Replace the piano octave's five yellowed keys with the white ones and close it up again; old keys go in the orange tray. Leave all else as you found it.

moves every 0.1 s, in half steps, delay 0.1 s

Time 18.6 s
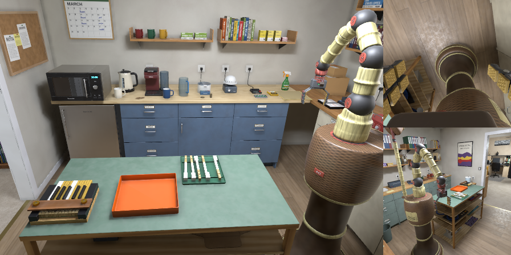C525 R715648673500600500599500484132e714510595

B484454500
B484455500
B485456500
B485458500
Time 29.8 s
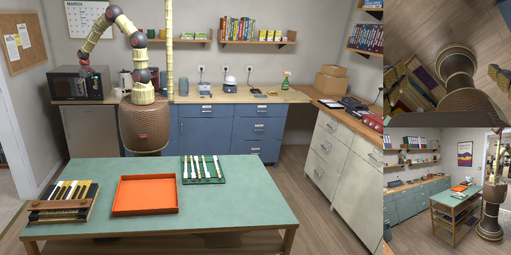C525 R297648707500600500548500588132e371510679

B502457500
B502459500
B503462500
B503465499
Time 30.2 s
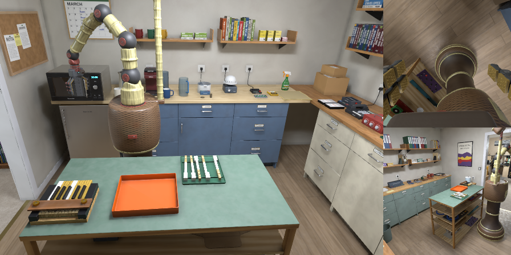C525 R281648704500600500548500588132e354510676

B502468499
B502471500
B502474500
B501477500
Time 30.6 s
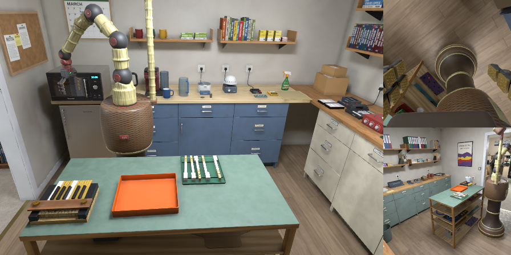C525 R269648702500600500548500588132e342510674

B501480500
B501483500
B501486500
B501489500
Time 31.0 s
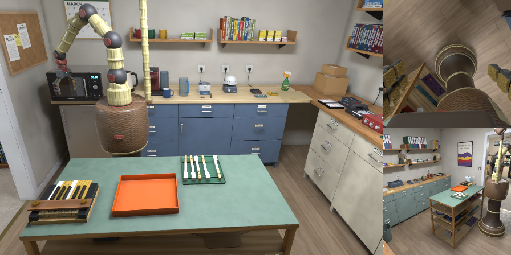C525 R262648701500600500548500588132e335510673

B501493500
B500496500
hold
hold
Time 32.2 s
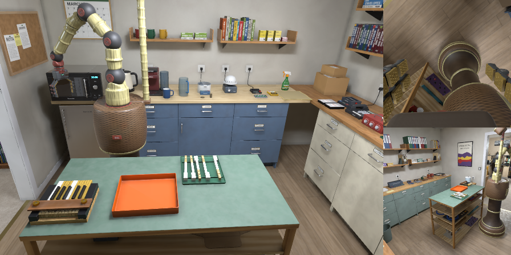C525 R264650685500600500554500584119e337508666

R545514363498516499460
R545514363498516499460
R543514362498516499460
R545514361498516499460
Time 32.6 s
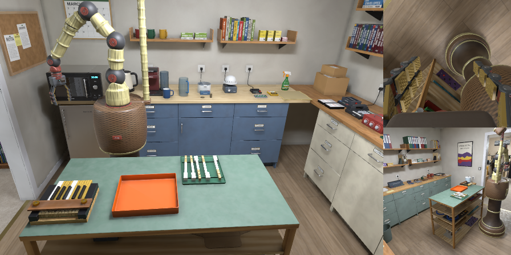C525 R273653657500600501563499578083e343507657

R544514361498516501460
R545514361496516501462
R545514361496516499500
R543514362496516499500
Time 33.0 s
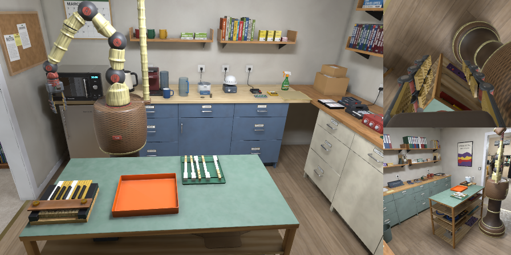C525 R282656628499600502571499570046e345507648

R543514362496516499500
R543514362496518499500
R545514363496518499500
R545514363496516499500
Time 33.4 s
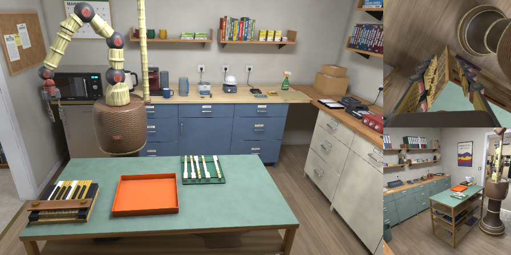C525 R290660600500600502579499561035e343510637

R545514363496516499500
R543514362496516499500
R543514362496516499500
R543514362496516499500
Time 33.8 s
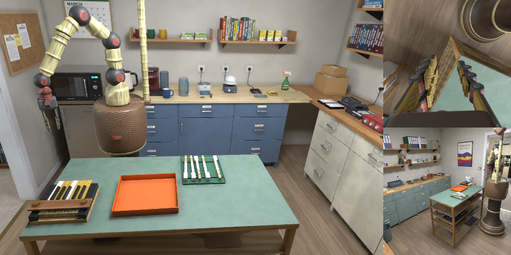C525 R299663571500600501585499552035e342514622

R543514362496518501500
R543514362498518501500
R543514362498516499500
R544516361496516499500
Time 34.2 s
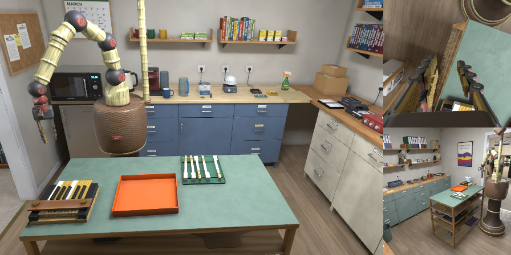C525 R307667543499600502591500541035e343522605

R544514361496516499500
R543514362496516499500
R543514362498516499500
R543514362498518499500
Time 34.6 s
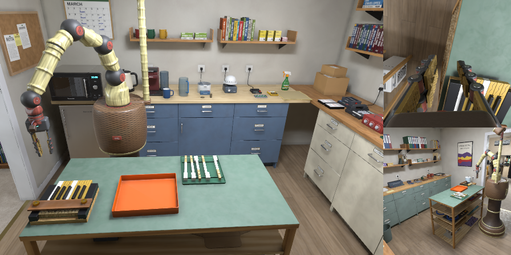C525 R316670515500600501595500531035e345532587

R542514360496518501500
R541514362496516501500
R543514362498516499500
R542514364498516499500
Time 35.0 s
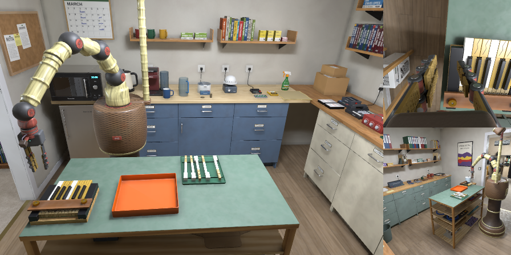C525 R325674486500600502598500519035e348547571

R541516368496516499500
R535522385496514501500
R529526408496512501500
R519528443
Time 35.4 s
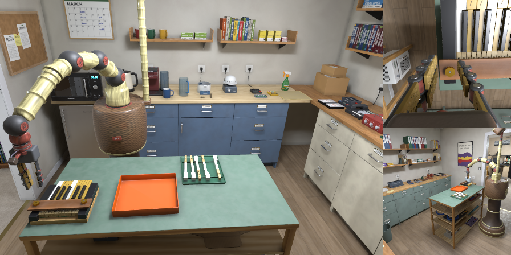C525 R332679462500600501600500510035e352568557

R510522470496504499500
R504512493498502499500
R500502500
hold
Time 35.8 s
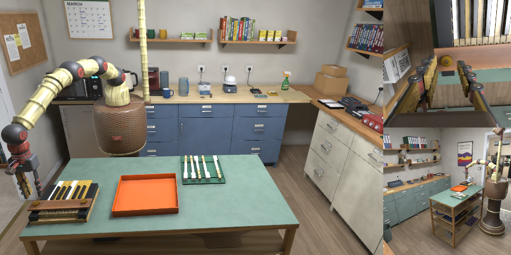C525 R333682458500600501600500508035e352574554

hold
hold
hold
R501494504
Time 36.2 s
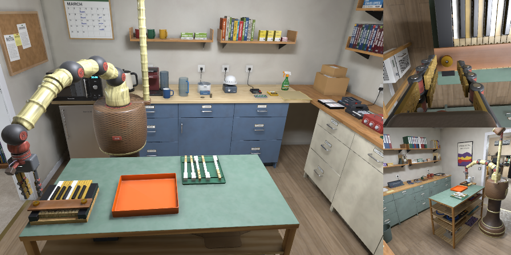C525 R333682457500600500600500508035e352574554

R502494507
R502494507
hold
hold
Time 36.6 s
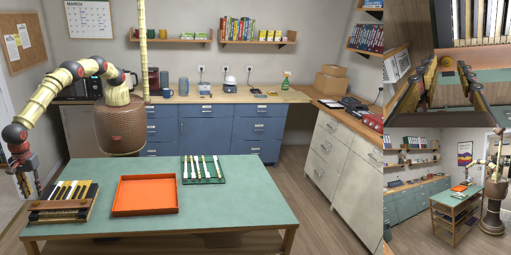C525 R333682458500600500600500508035e352573554

R502506501500502500500
R501518498
R501528498498504499500
R501530496498504499500
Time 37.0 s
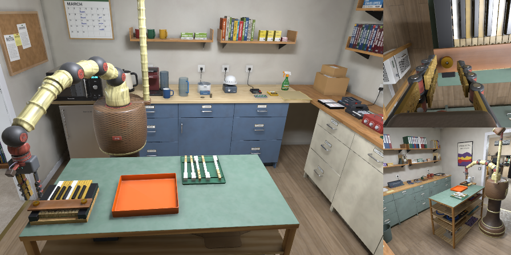C525 R333686457500600500600500506035e352577553

R502530499
R504528501499502502500
R503518503
R503512505498502499482
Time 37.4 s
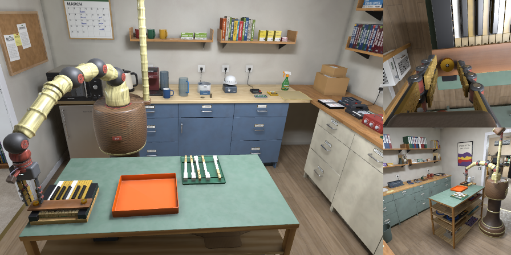C525 R333692456500600500600500505035e352581552

R501504504498502499500
R501500504500500500500
R501496502
hold
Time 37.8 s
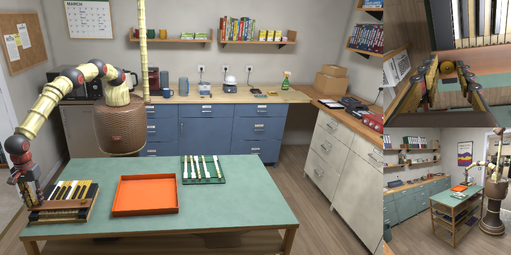C525 R333693456500600500600500504025e352582552

hold
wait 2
R499496504500500500492
hold
hold
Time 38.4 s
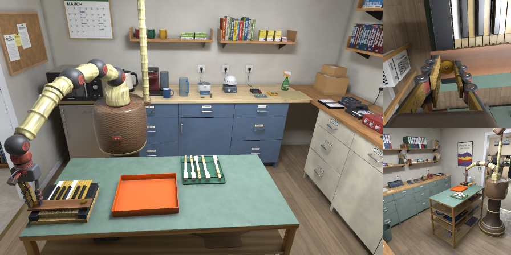C525 R333693456500600500600500504022e352583552

R499496504498450499500
R499496504498400499500
R499496504498374499500
R499496502500374500504
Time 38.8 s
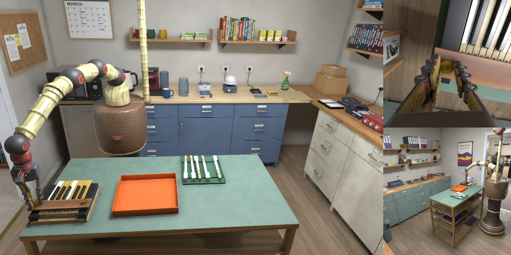C525 R333693456500600500583500555022e352582552

R501496502500372500500
R501496502498372499500
R501496502498372499500
R501496502498372499500
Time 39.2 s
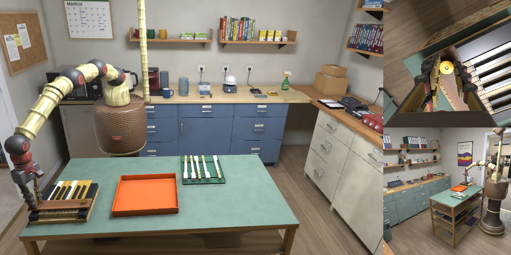C525 R333693456500600500509500600022e352582552

R501496502498372499500
R501496502498374499500
R501496502498374499500
R501496502498372499500
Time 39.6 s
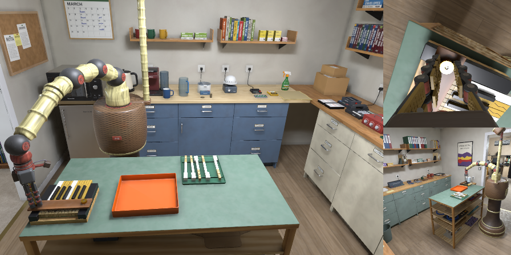C525 R333693456500600500428500570022e352582552

R501496502498372499500
R503496503501374498500
R503496503501374498500
R503496505500374500500
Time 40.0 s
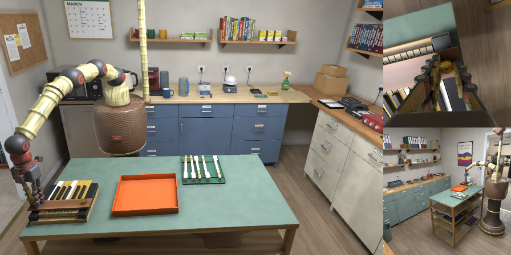C525 R333693456500600500401500488022e352582552

R503496505498374499500
R503496505498372499500
R503496505500372500500
R503496505500374500500
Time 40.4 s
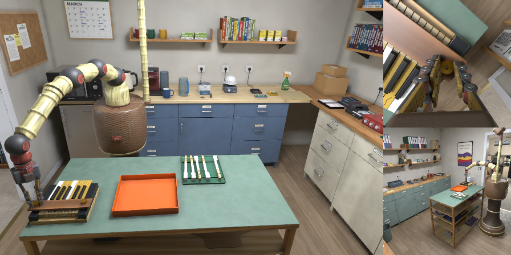C525 R333693456500600499448499415022e352582552

R503496505500374500500
R501496504500374500500
R501496504500372500500
R501496504500372500510
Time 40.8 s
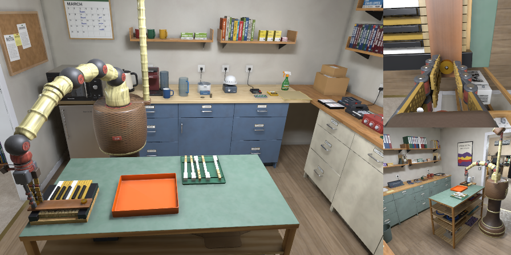C525 R333693456500600500533500406022e352582552

R501496504500374500500
R501496504500382500500
R501496504500424500500
R501496504500478500500
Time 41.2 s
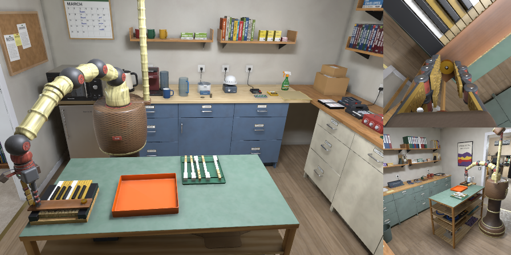C525 R333693456500600500589500455023e352582552

R501496504500544500500
R501494502500594500500
R501494502500620500500
R503494503500626500500
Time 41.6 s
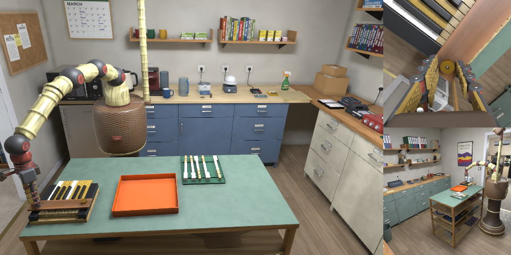C525 R333693456500600500555500416032e352582552

R503496505500628500500
R501496504499628502500
R501496504499626502500
R503496503500626500500
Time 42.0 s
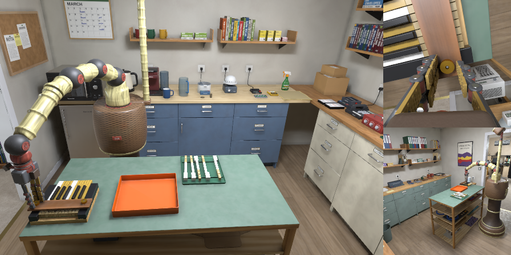C525 R333693456500600500469499405032e352581552

R503494503500628500500
R501494502502628501500
R501494502502626501500
R501498504500626500500
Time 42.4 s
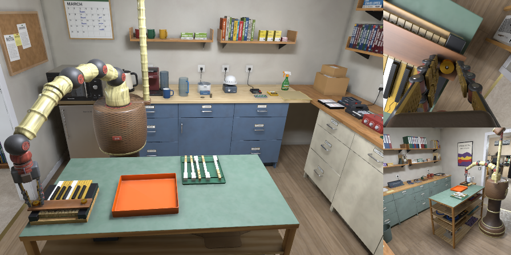C525 R333693456500600500406500465032e352582552

R500498506499628502500
R502496507499628502500
R503494503500626500500
R503494503500626500500
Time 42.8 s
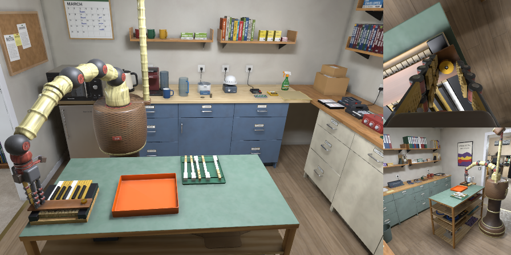C525 R333693456500600500414500551032e352581552

R501496502500628500500
R501496502500628500500
R501496504500626500500
R501494504500626500500
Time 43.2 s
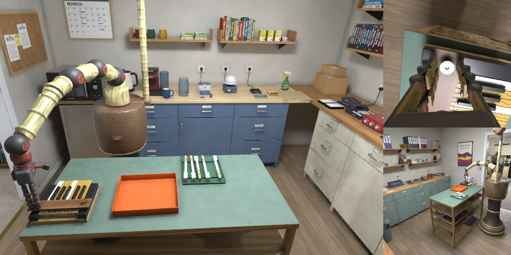C525 R333693456500600500486500599032e352581552

R503496505500626500500
R503496503501628502486
R503496503501628502500
R501496502500618500500
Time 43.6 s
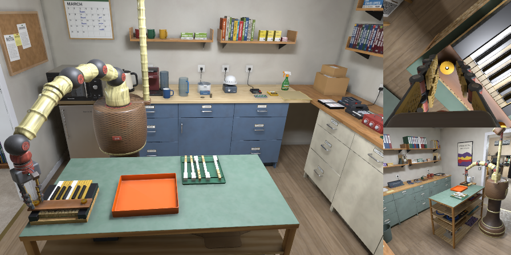C525 R333693456500600500569500573032e352582552

R501496504500576500500
R501496504500522500500
R503496505500456500500
R503496505498406499500
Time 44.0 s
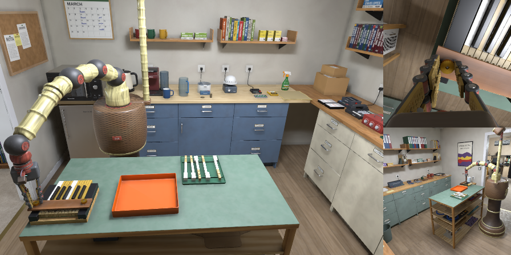C525 R333693456500600500583500556023e352582552

R501496502498378499491
R501496502498372499500
R501496502500372500500
R501496502500374500504
